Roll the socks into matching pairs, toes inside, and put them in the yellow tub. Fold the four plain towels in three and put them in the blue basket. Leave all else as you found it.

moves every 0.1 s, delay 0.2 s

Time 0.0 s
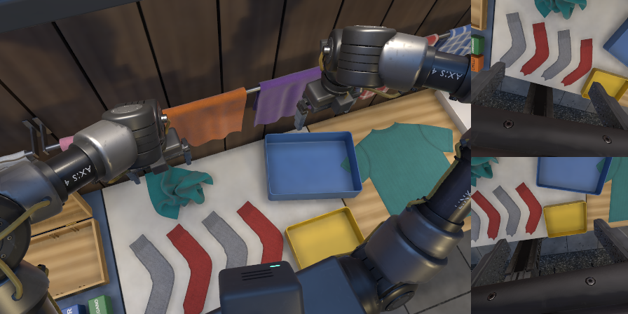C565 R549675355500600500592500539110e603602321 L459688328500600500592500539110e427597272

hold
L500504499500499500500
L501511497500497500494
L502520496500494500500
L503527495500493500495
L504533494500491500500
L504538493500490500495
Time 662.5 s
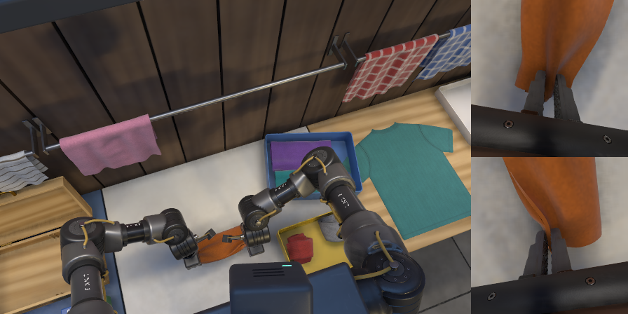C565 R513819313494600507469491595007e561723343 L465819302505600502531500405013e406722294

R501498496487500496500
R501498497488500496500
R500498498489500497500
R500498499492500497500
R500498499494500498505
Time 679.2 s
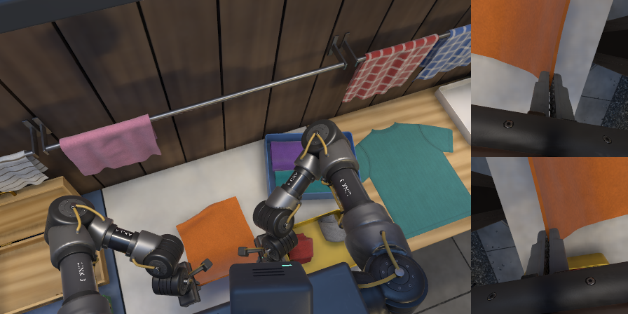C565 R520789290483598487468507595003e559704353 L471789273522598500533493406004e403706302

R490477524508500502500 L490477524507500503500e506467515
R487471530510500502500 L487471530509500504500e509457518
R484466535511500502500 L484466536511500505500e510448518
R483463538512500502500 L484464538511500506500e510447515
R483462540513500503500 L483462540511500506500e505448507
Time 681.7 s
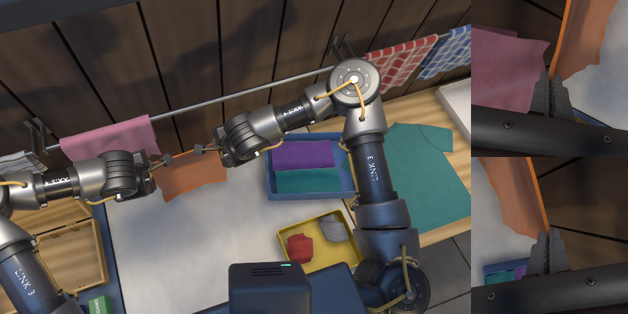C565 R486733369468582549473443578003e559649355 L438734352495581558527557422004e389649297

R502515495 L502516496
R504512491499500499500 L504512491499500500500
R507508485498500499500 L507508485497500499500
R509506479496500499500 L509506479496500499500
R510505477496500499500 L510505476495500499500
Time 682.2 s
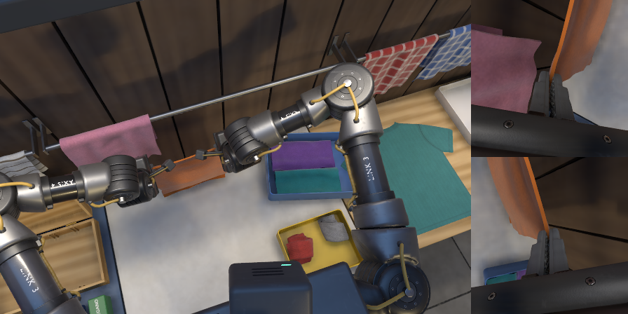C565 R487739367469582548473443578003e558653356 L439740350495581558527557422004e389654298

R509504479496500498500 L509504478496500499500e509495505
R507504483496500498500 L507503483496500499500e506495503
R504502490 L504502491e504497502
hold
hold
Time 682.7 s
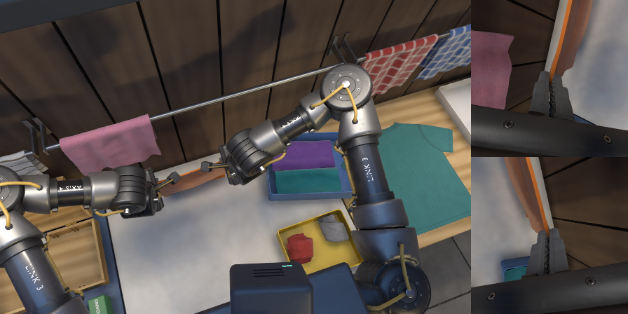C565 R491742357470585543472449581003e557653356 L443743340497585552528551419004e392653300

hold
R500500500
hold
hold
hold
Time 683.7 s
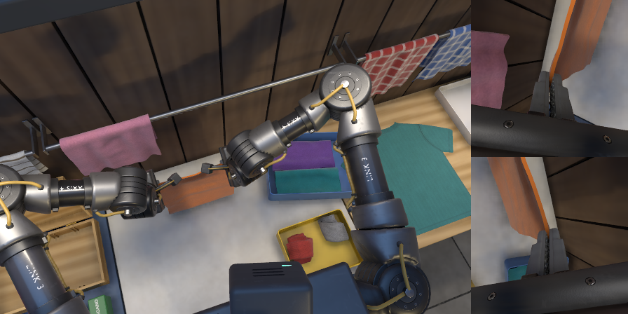C565 R492743355471586542472450582003e557654356 L443744339497586551528550418004e392653300

R514533467495500498500 L513533467495500499500
R515535465494500498500 L515535466494500498500
R515537464494500498500 L516536464494500498500
R515536465494500498500 L515535465494500498500
R515536464493500498500 L515536464493500497500
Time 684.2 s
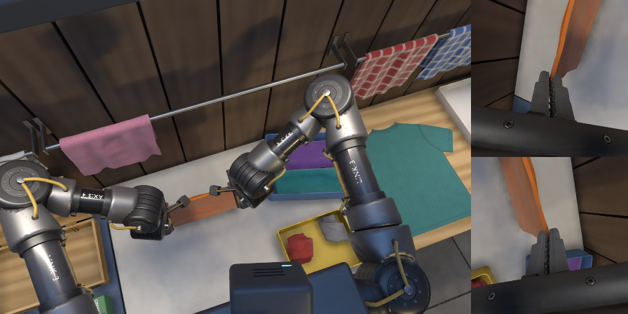C565 R498757341473589536471457585003e551663356 L450758325499590544529543414004e399664306

R516537464491500498500 L515536464492500496500e508536503
R516539462490500498500 L516537462492500495500
R517540461489499498500 L517539461491501495500
R516539462489499499500e516543496 L516538462491501494500
R515536465490499499500e519540495 L515534465491501494500
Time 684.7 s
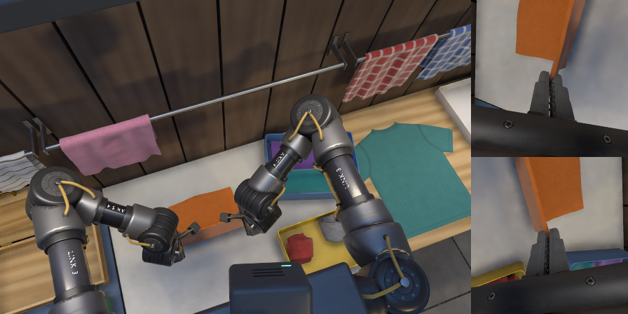C565 R506776323476594524470470590003e548682356 L457776307505594533531530410004e405682310

R512528471491500499500 L512527471493500495500
R510521477493500499500 L509521477494500496500
R506512487 L505512487
hold
R500501500499500500500 L501500500
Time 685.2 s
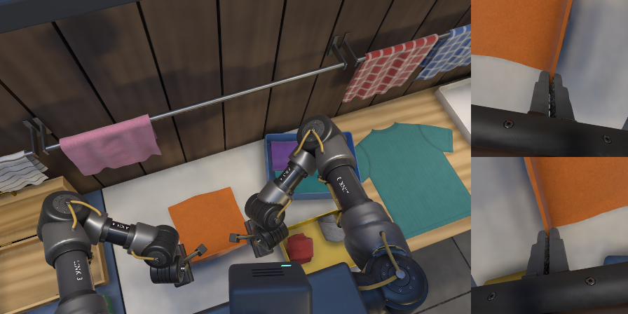C565 R513793307478597508468485594003e556702353 L464793290513597520532514406004e401703302

R500500500
hold
hold
hold
hold
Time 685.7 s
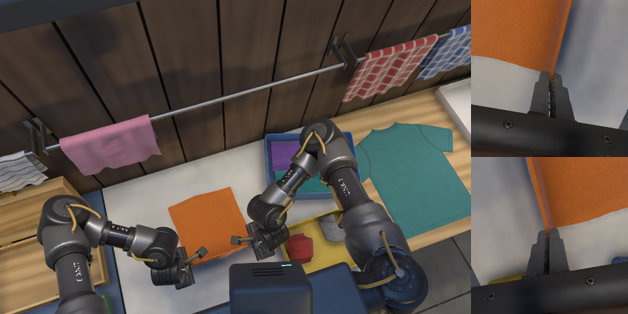C565 R513794306478597507468486594003e557702353 L464793290514597519532514406004e401703302

hold
R499502503499499500500 L500502501499499500500
R498506506498498500500 L500506503498499499500
R497510509497498499500 L499510505497498498500
R497511510496497498500 L498512506497497497500
R496512512495497498500 L497513507496497497500
R495513513495498498500 L497513508495498497500
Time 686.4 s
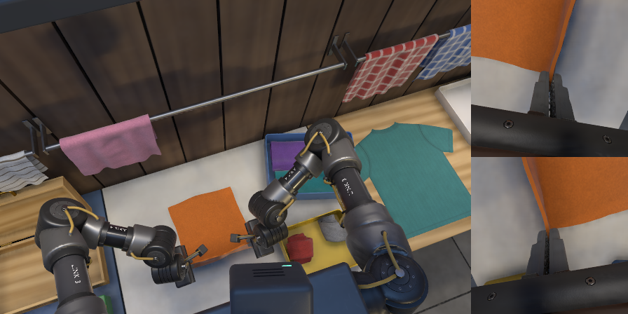C565 R512796309479598504466489593003e562703353 L464796291515597517534511407004e397705298

R495513515494499498500 L497513511494499497500
R494512517492499498500 L495512514493499497500
R493512519491500497500 L493512517491500496500e494495498
R492513520490500496500 L492512519490500496500
R492513519490500496500 L491512519490500496500
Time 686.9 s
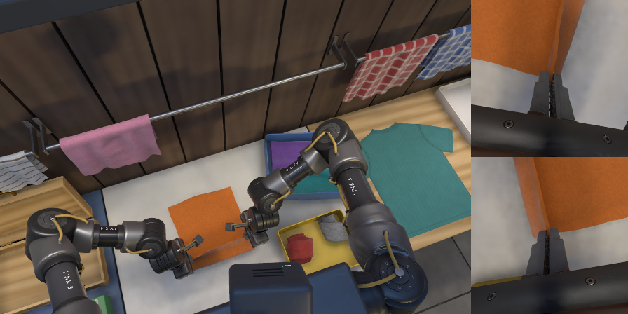C565 R510802315482598494463499593003e566704353 L463802296519598509537501407004e393707295

R493512517490500496500 L493512518491500496500
R494513515491500496500 L494513515491500496500
R495514513492500497500 L495514513492500496500
R495516512492500497500 L495515511492500497500
R496517511493501497500e482507495 L496516511492500497500
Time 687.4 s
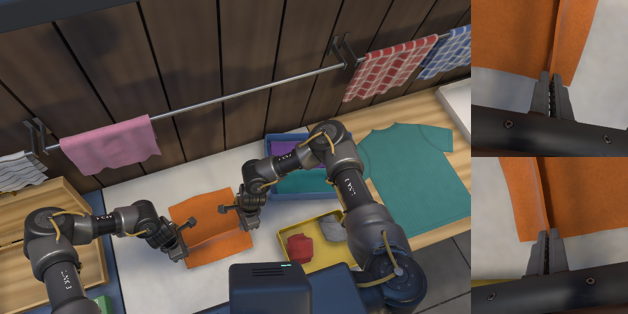C565 R506809324489597477463517591003e563705353 L459809305526596492537483408004e393706295

R496516509493501497500 L496516510493500497500
R497514509494500497500 L496515508494500498500
R498512507495500498500 L497511506495500498500
R498509505496500498500 L498508505496500499500
L499505503
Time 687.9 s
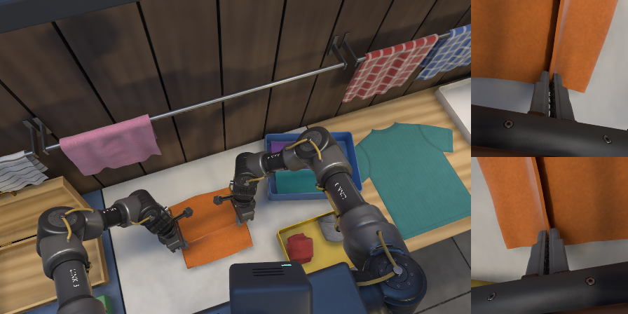C565 R504817330493593465465531589003e554709350 L457817310531593480535469412004e398710297

R500502501
L500500500
hold
hold
R500499500501500500515 L500499501501500500505
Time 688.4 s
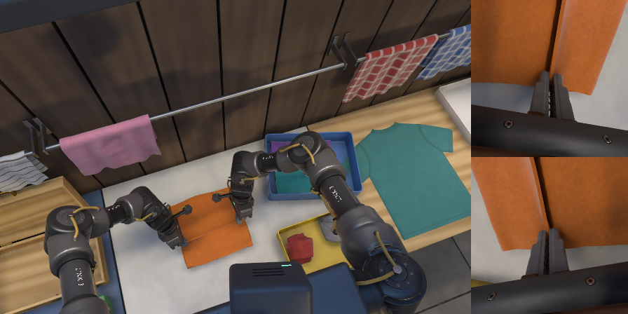C565 R504819331495592462465534587003e551711348 L456819311531592477535466413004e401712298

R499499501501500501500 L499499501502500500513
R499499502502500501500 L499499502502500501500
R499499503503500501508 L499499502503500501518
R499499503504500502500 L499498503504500501500
R498499503504500502504 L498498504504500502503
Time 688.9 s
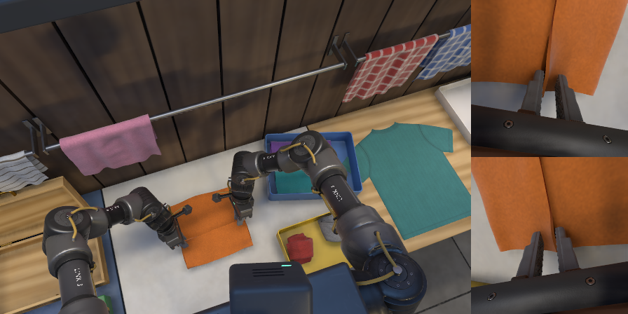C565 R503819332494593465465531588024e552711349 L456818312531593479535469412024e400711297

R497499505505500502500 L498499506504500502500
R497499508505500502503 L498499507505500503503
R497499510506500502500 L496500510506500504500
R495500513506500503500 L495499513506500504500
R494500514506500503500 L494500515506501504500e504494505
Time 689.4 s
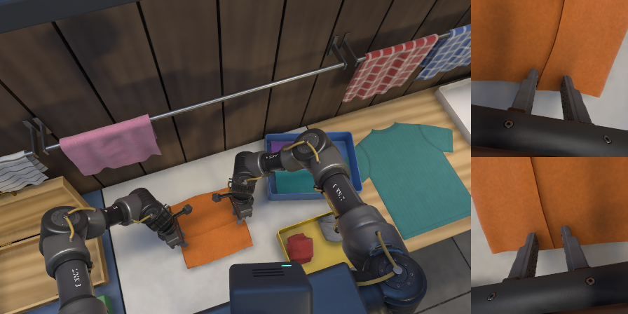C565 R502819335491595472464524590031e554710349 L455818314527595486536476410030e399710297

R494499516506500502500 L494499516506501504500
R493499518507500502500 L492499518505500505500
R491499520507500502503 L490499521505500504503
R490498523507500501500 L489499525505500504500
R489497525506500500500 L488498528505500504500
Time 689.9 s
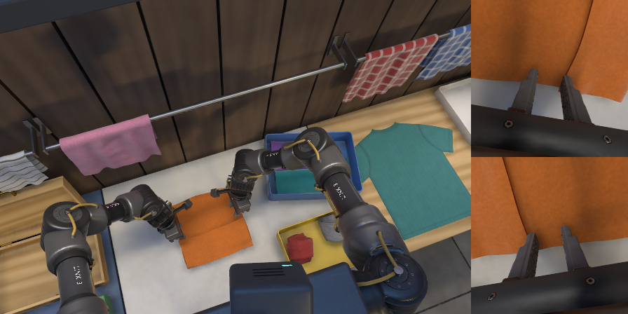C565 R499818342487598482463512592031e554709350 L452818323520598495537488408030e400708299

R489497525506500500500 L488498528505500504500
R489497524506500500500 L488498527505500503500
R491498520505500500500 L490499522504500502500
R493499514504500500500 L493499517503500502500
R497499507 L496499509
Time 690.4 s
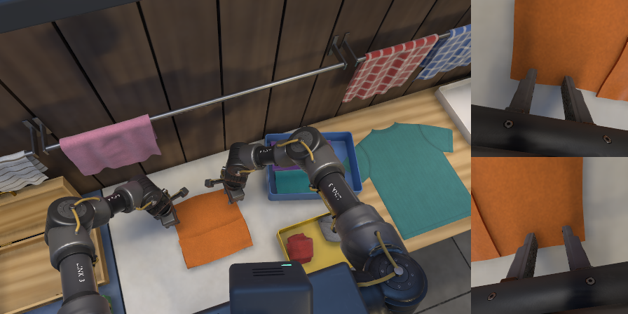C565 R494817355487599492463502593034e549707349 L446817336514599503537498407033e403706302

R499499503
L500500500
R500500500
hold
R500502500500500499500 L500502501500500501500
R500505501501500498500 L500505501499500502500e508501504
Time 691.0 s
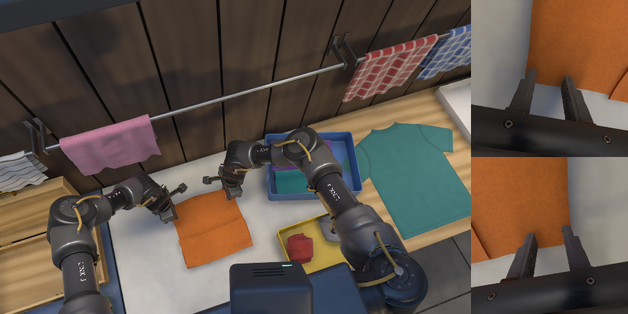C565 R492817357487599495463500593034e547707349 L445817339513599505537500407033e404706302

R500509501501500496500 L500509501498500503500e514503506
R501512502502500495500 L499511502498500504500
R501512502502500495500 L499512502498500505500
R500509502502500496500 L499510501499500504500
R500506501 L500505501499500503500
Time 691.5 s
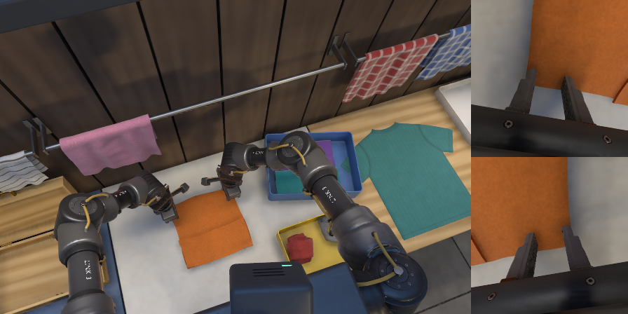C565 R493821358492600497463500593034e541710346 L444821340508600503537500407033e411708305

R500503500501500499500
L500501500
hold
hold
R500501500500500500497 L500501500500500500497
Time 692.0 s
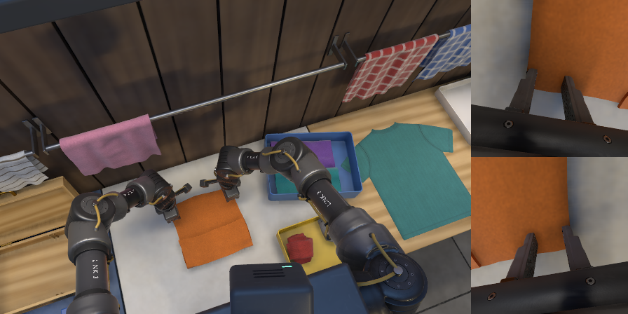C565 R492822358495600498463500593034e539711344 L444822340505600502537500407033e413709305

hold
hold
hold
R500502500500500500492 L500500500500500500493
hold
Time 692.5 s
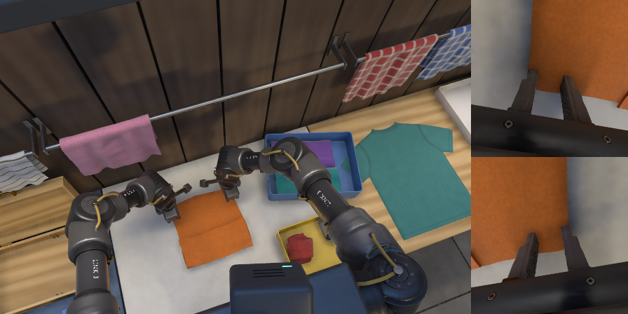C565 R492822358495600498463500593031e539711344 L444823340505600502537500407031e413709305

hold
hold
R501501500500500500490 L500501500500500500490
R501501500500500500490 L500501500500500500490
R501502500500500500503 L500501500500500500503
hold
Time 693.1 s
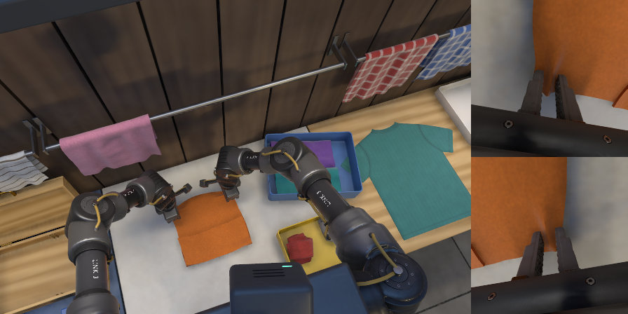C565 R492822358495600498463500593014e539711344 L444822340505600502537500407014e413709305

hold
R500502500500500500492 L500501500500500500492
hold
hold
hold
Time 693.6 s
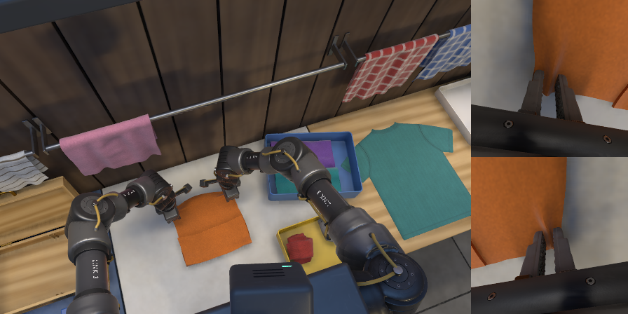C565 R492822359495600498463500593009e539711344 L444823340505600502537500407017e413709305

hold
hold
R501502500500500500497 L500500501500500500497
hold
R501502500500500500497
hold
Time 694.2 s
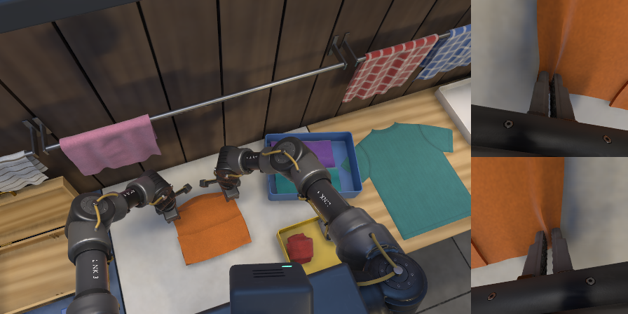C565 R492822358495600499463500593008e539711344 L444822340505600502537500407005e413709305

L500501500
L500501500500500500490
R500502500500500500490
hold
hold
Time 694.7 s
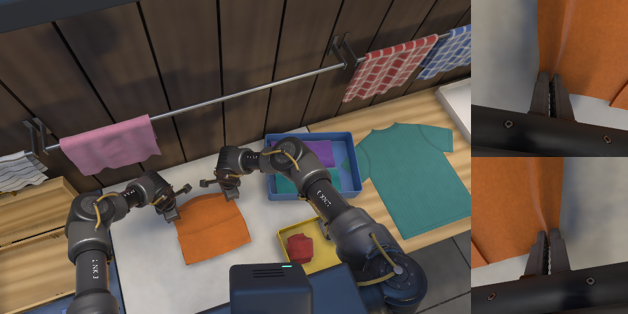C565 R492822359495600499463499593004e539711344 L444822340505600502537500407004e413709305

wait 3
R501497498499499502500e506494505 L500496499501500498500
R502491496499499504500 L501490497503500497500
R503484494500500507500 L502484495505500495500
R503479492500500508500 L503479493506500494500
R504478490501500508500 L504478490506500495500
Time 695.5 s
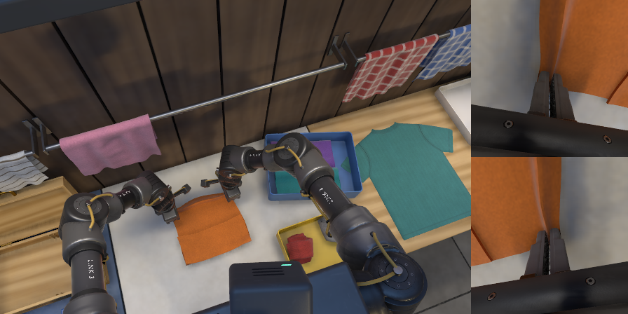C565 R493820358492600498463499593004e541709346 L444820340507600504537501407004e410708304

R504479489502500507500 L505479489506500497500
R505481487504500505500 L505481487506500499500e482488494
R506483484505500503500 L506483483506500501500
R508484480506499502500 L508484479506500502500
R509485476507499503500e513492504 L509485477507500503500
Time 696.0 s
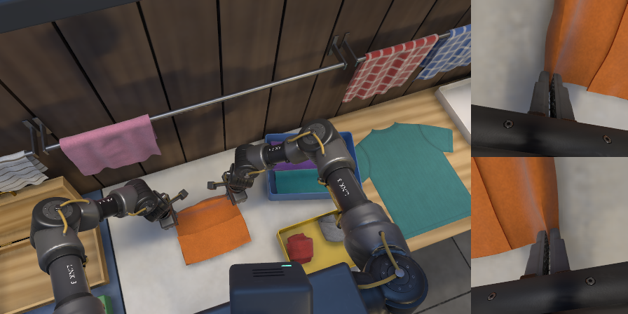C565 R495809351480598503464489593004e557702353 L447809333513598516537510408004e396701300

R510488475507500503500 L510488476507500503500
R510492475507500503500 L510492475508500503500
R510497476508500503500 L510498476508500503500
R509502477508500503500 L509502477508500504500
R509506477508500503500 L509506478508500504500
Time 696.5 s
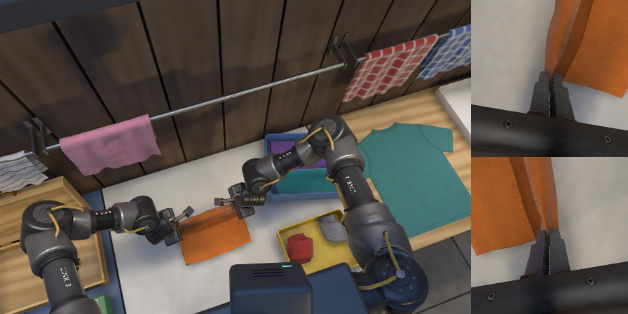C565 R500804339475596515464476590004e563701354 L452804321508596528536524410004e393702297

R509508478509500504500 L510508478508500503500
R509509480508500503500e513527490 L509509480508500503500e502528487
R508510482507500503500 L507510481507500503500
R506511484506500503500 L505512484507500503500
R505513486506500503500e511522489 L506513487506500502500
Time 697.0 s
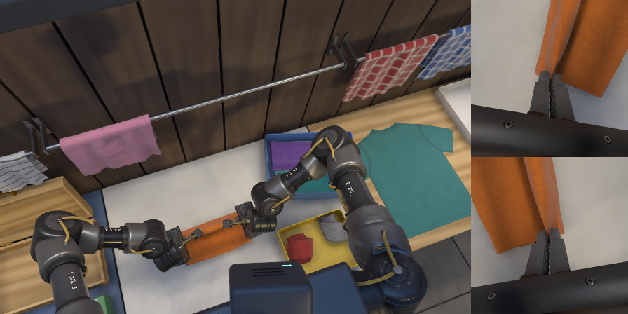C565 R504807330471592527465464587004e566709351 L456807312503592539535536413004e395710294

R504516488505500502500e513524487 L505515488505500502500e504518491
R504516489505500502500e513523487 L505516489505500502500e503516491
R504514491504500502500e508517489 L504514491e504512494
R503511493503500501500e503511493 L503511493503500501500e506507499
R501506496e500505497 Le504503501
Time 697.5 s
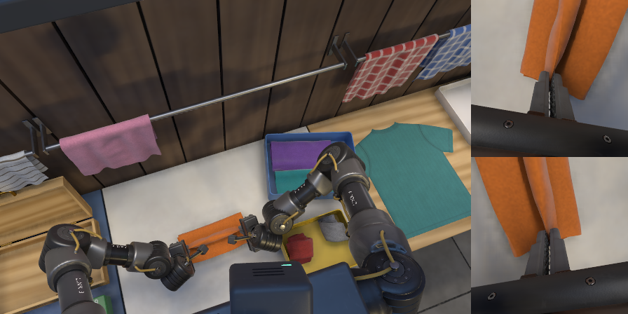C565 R506814323468588535467455583004e572721345 L458814305499588547533545417004e397721289

R500502499e499502499 L500503499
hold
L500500500
R500500500501500501500
hold
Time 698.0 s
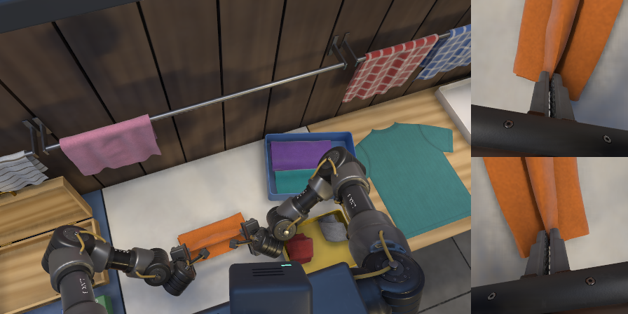C565 R507817322467587536467454582004e573724343 L459817304499587549533547418004e398723289

L500500500501500500500
hold
hold
hold
R500500498496500497514 L501500498496500499514
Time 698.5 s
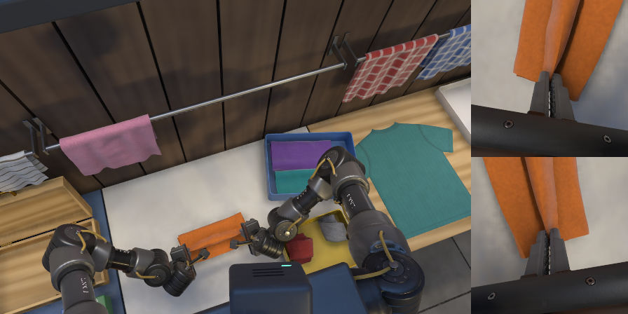C565 R507817322467587537468453582004e572724344 L459817304499587550533547418004e399722289

R500500496493500495520 L502500497492499498520
R502500495490501494500 L502500495488499498500
R503500495489501493514 L502500494486499498512
R503501494488501493500 L501501494486499497500
R503501493488501493507 L502501493487500496507
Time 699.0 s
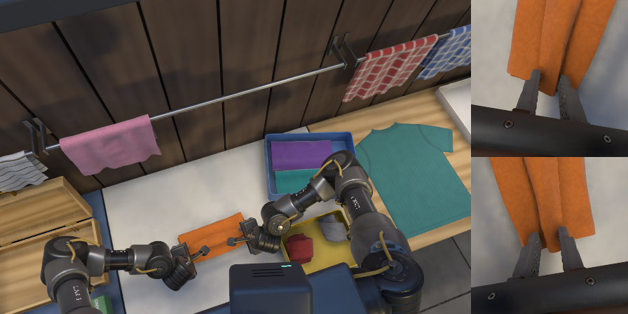C565 R508817320474593526465466587031e575727341 L460817302501593536535534413032e395728282

R504501492487501493500 L503501491487500496500
R504501490488500494504 L504501490487500496503
R504501490490500495500 L504500490489500497500
R504500489492500496500 L504500490491500498500
R504499490494500496500 L505500489493500498500
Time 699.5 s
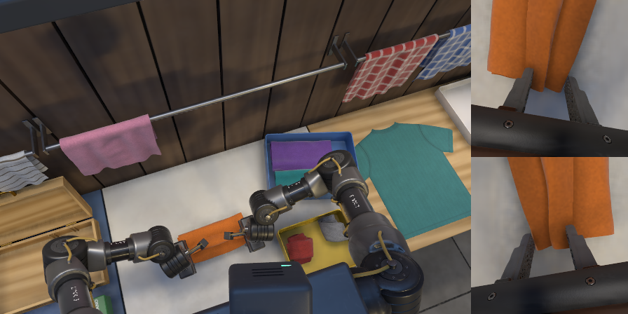C565 R509817316484598506463488592042e572726342 L461817298508598516537512408042e396727284

R505500489495500497500 L505500489495500499500
R505500489496500498500 L505500488496500499500
R506499487497500498504 L505499487497500499504
R505499488498500498500 L505499488497500499500
R504499488 L504499489498500500500
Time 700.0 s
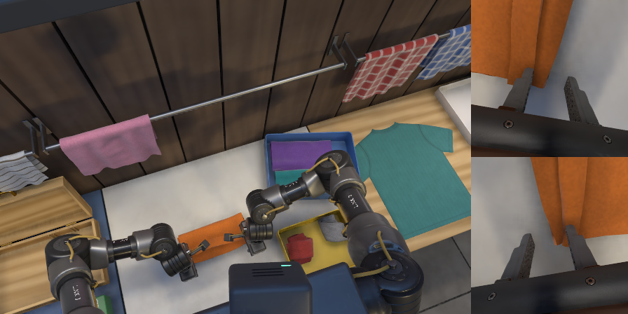C565 R511817311488599499463497593042e570727342 L463817293510599507537503407042e397727284

R503499491499500499500 L503498491498500500500
R502497493499500499500 L503497493
R502493495499500499500 L503493496499500501500
R500489497500500499504 L502489498499500501504
R500487498 L501487499499500501500
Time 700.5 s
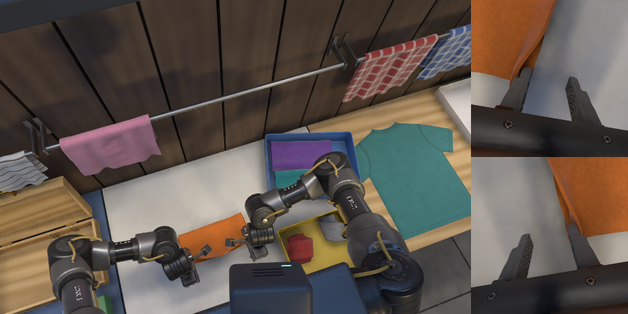C565 R513816306490599496463500593046e569727341 L465815288510599504537500407046e399728285

R499487500501500499500 L500488500500500501500
R498493504502500499500 L499493504501500502500
R496499509503500499503 L497499509502500503503
R494503515504500500500e494496502 L494503515504500503500
R492504520506500501500e496496502 L492504518505500503500
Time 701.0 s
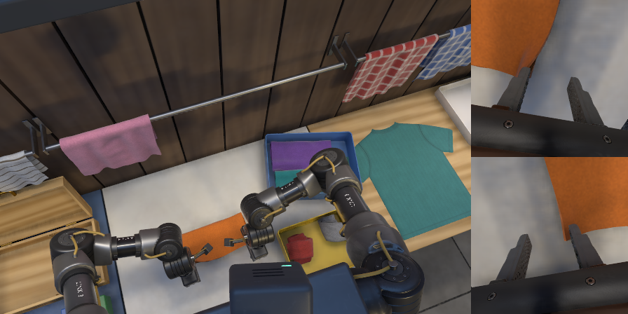C565 R513811306491600498463498593053e566725343 L465811289508600504537501407053e400726288

R491504520506500502500e497497502 L492504518505500503500
R493504515505500501500 L494504515504500503500
R496502508 L497502508
L499500503501500500504
hold
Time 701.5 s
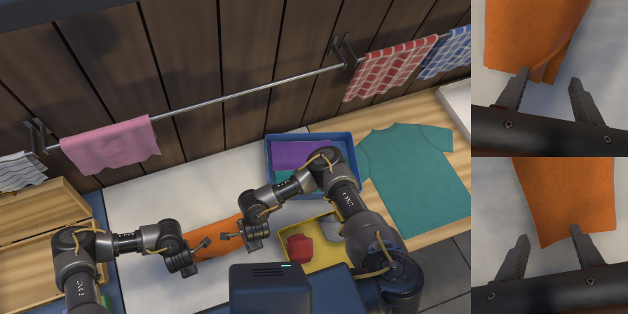C565 R509813315490599507463490592053e564724344 L462813297503599511537510407053e401725289

hold
L500500500500500500497
hold
L500500500
hold
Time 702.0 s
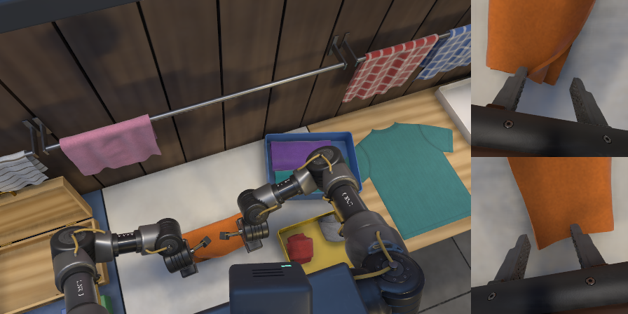C565 R509813315490599507463490592053e564724344 L462813297503599512537510408054e400725289

hold
R500500500 L498500503501500500500
R500501500 L496501506e499496501
R500502500501500501500 L495502508501500501500
R500502500 L496503508501500501500
R500502500 L498505505502500501500
